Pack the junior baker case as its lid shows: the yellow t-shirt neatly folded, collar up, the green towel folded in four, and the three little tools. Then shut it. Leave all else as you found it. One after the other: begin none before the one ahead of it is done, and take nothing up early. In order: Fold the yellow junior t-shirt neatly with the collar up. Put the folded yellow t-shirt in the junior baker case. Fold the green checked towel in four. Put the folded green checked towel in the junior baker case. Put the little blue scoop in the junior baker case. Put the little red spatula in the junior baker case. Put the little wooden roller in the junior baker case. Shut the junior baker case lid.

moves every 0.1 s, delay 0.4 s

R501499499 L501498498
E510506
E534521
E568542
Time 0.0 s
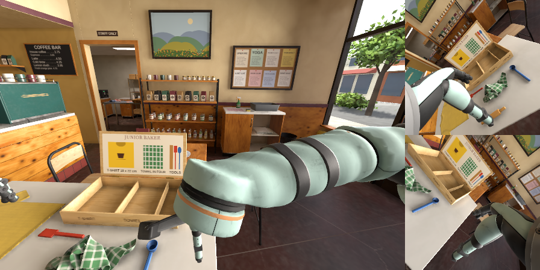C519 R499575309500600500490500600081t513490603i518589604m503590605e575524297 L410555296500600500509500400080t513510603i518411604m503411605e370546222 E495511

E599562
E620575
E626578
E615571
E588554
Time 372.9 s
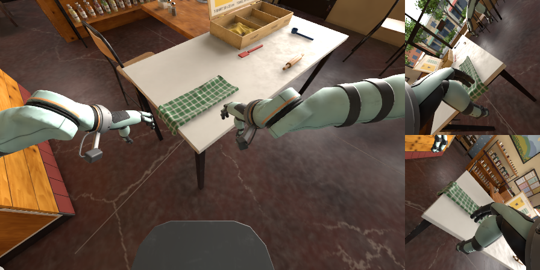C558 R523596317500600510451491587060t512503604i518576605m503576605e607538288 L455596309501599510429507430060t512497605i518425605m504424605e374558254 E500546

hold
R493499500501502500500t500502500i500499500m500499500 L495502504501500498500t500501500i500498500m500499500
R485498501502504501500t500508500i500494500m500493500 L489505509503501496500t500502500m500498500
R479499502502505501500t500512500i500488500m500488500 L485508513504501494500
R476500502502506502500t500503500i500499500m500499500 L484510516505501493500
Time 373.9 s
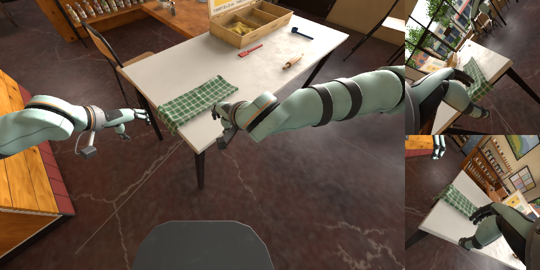C558 R513597318498599513460487591045t512511604i518569606m503569605e598539293 L449601316510598516429519432064t512499605i518423605m504422605e371560247 E500546

R459507507506514503500t500504500i500496500m500498500e445512509 L481524521511502487500e517558489
R462511506507513502500t500498500i500500501e447515504 L487525520511501488500
R465513505508511502500t500499500i499500500m500498500e451516500 L494523520511500488500
R469516505507510501500i500501500e456518496 L500521519510500489500
R474518505507508500500e462519494 L505519517509501491500
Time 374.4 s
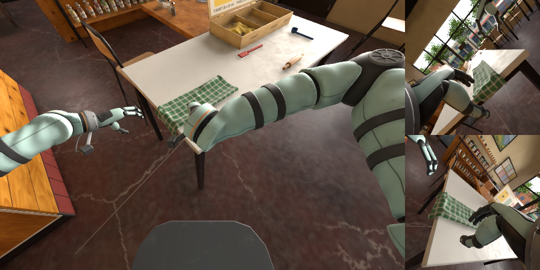C558 R492600322498598522482478596036t513516604i518564605m503566605e572544303 L438612329534589530434545440064t512499605i518423605m504422605e372571240 E500546

R479517503506507500500e469518492 L507515514508501493500
R484516502505506501500e475517492 L506513511506500494500
R488513502504504501500 L506509509505500495500
R491511502503503500500 L506507506504500496500
R495506501502502500500 L504503503
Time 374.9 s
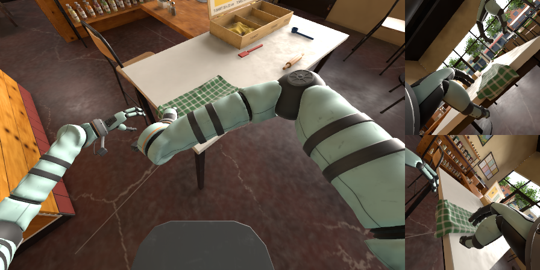C558 R475609326502594534502466594036t513515604i518564606m503564605e545552302 L437625340552573544445568452064t512499605i518423605m504422605e389601239 E500546

R499501499
hold
hold
hold
R500499499e507520498
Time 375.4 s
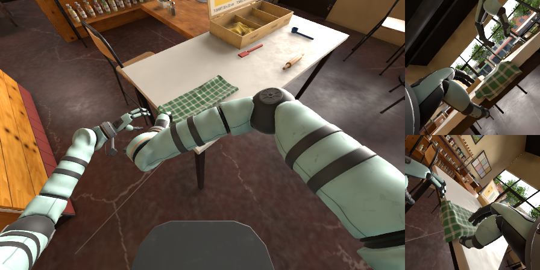C558 R469615327504592539508461592036t513515604i518564606m503564605e535559298 L439629345557566549450575457064t512499605i518423605m504422605e399609243 E500546

Re512540494
Re512545490
Re508543486
Re505541482
Rt500499500m500501500e502538480 Lt500501500i500498500m500499500
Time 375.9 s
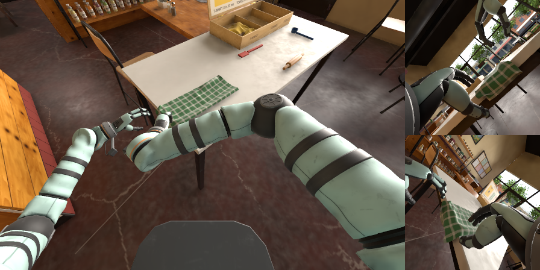C558 R469615327504592538508461592036t513515604i518564606m503564605e537562298 L439629345557566549450575457064t512499605i518423605m504422605e399609243 E500546

R501500499502500500500t500494500i500506499m500506500e500526485 L501499499501500499500t500506500i500493500m500493500
R500501499504500500500t500488500i500512499m500512500e500510494 L501499499502500498500t501509499i499493501m500490500
R499502500505500500500t500484500i500516500m500516500 L500500499502500498500
R499503500505500500500t500483500i500517500m500517500 L501500499502500498500i500496500
R499504500505500499500t500485499m500515500 L501500500502500498500
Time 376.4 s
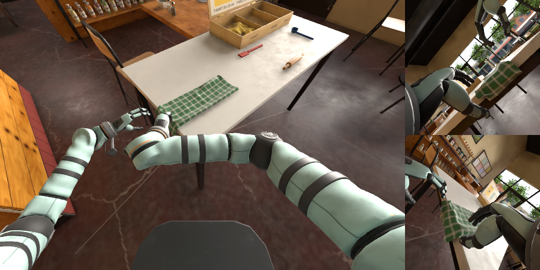C558 R469615327504592538508462592037t513515604i518564606m503564605e540586289 L439629345557566549450575457066t512500605i518422605m504422605e399608243 E500546

R499504500506500499500 L501500500502500497500t500501500
R499505501507500500500i500504499 L502501500503500496500
R499507501507500500500 L503502500504500496500
R498508501508500499500 L504501501504500496500
R497509501510500499500 L505502502504500496500
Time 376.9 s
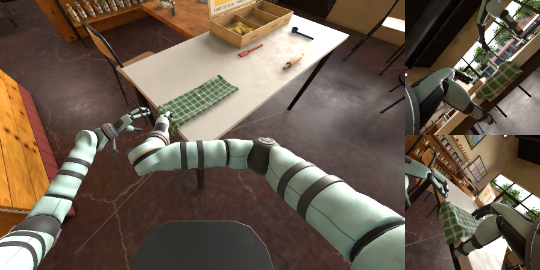C558 R468617328504588546508453588081t512492604i518586605m503587605e540589287 L440630345560562551453579460080t513508604i518414605m503412605e402610243 E500546

R498509502510500499500 L506502503504499495500e519506509
R498510503511500499500 L506501504505499494500e522506511
R497511503511499499500 L507502505505500494500e521505513
R498511503511500499500 L508503505505500495500e519503515
R498511503511500499500 L509502506505500495500e518501515
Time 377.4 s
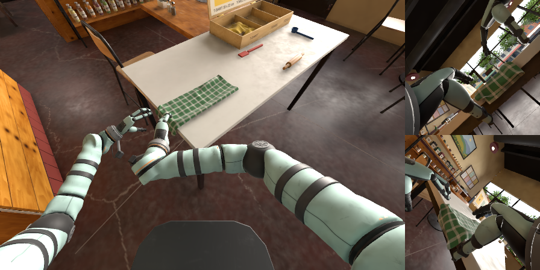C558 R467622330505580560507440579081t512490603i518589604m503590605e537590286 L442631346564553555460585466080t513509604i518415605m503412605e408613245 E500546

R498510503510500499500e489507489 L509502506504500495500e518499516
R499509503509500499500e490509487 L508502505503500496500e516499516
R500508504508500499500e491507488 L508501505503500496500e514497515
R501508505508499500500e491505490 L508500505e512497514
R502507505507499500500e492504491 L508500505501499499500
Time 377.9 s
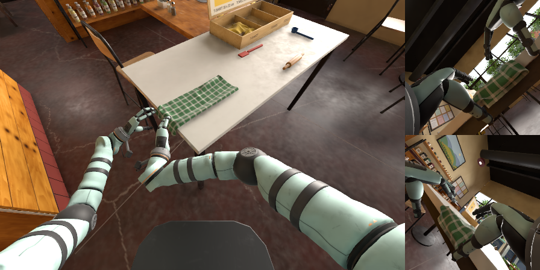C558 R465629332507565576506424565081t512490603i518589604m503590605e532591282 L446633350570540560470592474080t513509604i518415605m503412605e418616250 E500546

R503505504506500499500e493504491 L508500505
R503504504505500499500e493504491 L507500505
R502503503504500500500 L506499504e508496511
R502502503504500500500 L506498504e509496510
R502501501 L504499502e506497508
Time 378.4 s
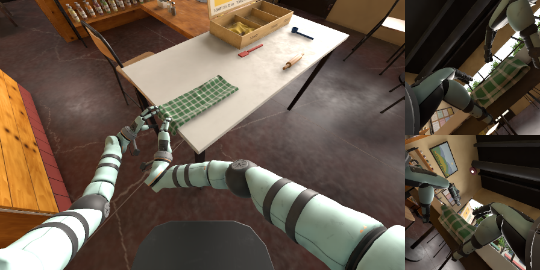C558 R466633336507553585505415553081t512490603i518589604m503590605e527595275 L450634353571534562475594478080t513509604i518415605m503412605e425615257 E500546

L502498500
hold
hold
hold
hold
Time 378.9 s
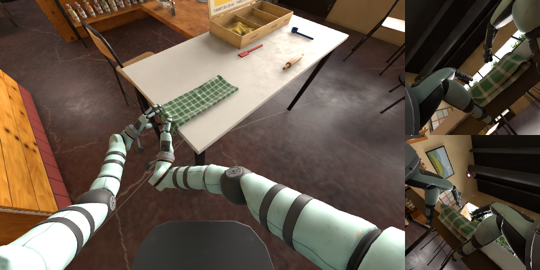C558 R467635338508547588504412547081t512490603i518589604m503590605e524597271 L453635356571534562475594478080t513509604i518415605m503412605e429614260 E500546

R501498500
Re500503497 L501498499
R502498501 L502498499
L502498499
R501498501 L502498500
R501498501 L502498500
R502498501 L503498499500501501500
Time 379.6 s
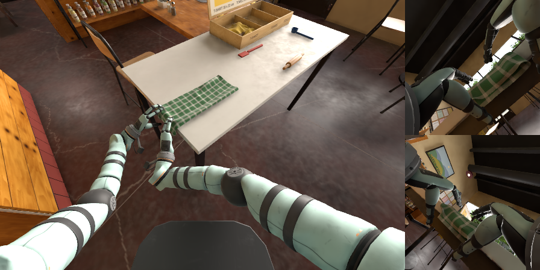C558 R467636338508548588505412547081t512490603i518589604m503590605e524598271 L453635356571534562475594478080t513509604i518415605m503412605e429614260 E500546

R502498501 L503498499
R502498501 L502498500500500500500
R502498501 L503498500
R502498502 L503497500
R503498502 L503497500
